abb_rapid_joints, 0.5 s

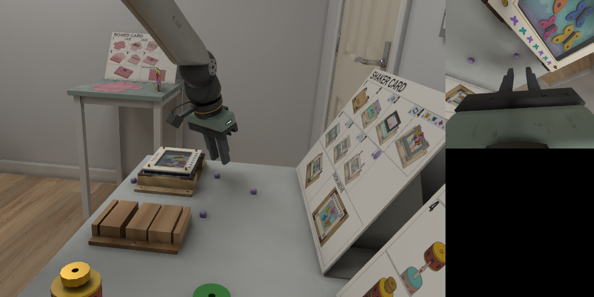R joints 46 51 14 81 -21 29 15, 584 -422 49, 27 -21 -94, 61 79 0, 26. Torso joints 468. Base. Camera -219 -504 342, 94 9 -32, 11 -99 5
MoveAbsJ [46.5,51.5,13.8,81.1,-21.0,29.3,14.7], vmax, fine, tool0;
g_MoveTo 26.0;
Set_torso [468.1];
Set_base [0.0,0.0,0.0];

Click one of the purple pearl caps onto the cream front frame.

MoveAbsJ [47.1,50.2,13.5,83.9,-21.0,27.9,14.7], vmax, fine, tool0;
Set_base [-0.2,0.0,0.0];
